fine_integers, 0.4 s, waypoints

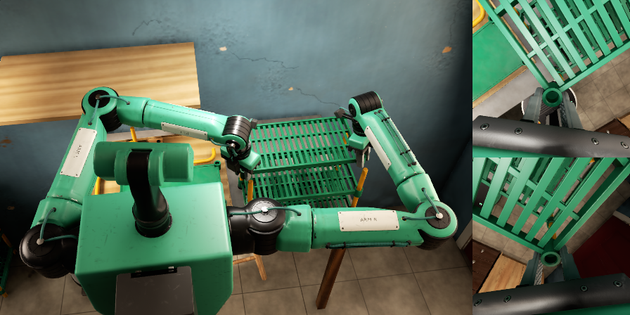R 353 -623 305, -13 -14 -98, 71 -70 1, 27. L 351 -245 303, 12 -11 -99, -71 -71 -1, 27. Base. Camera -507 -114 1363, 66 -9 -75, -13 -99 0
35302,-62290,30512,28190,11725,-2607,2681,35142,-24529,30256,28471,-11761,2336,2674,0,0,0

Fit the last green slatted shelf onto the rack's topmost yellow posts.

35148,-63797,30533,28237,11632,-2725,37,35133,-25817,30187,28606,-11819,2396,11,1,-3,-2
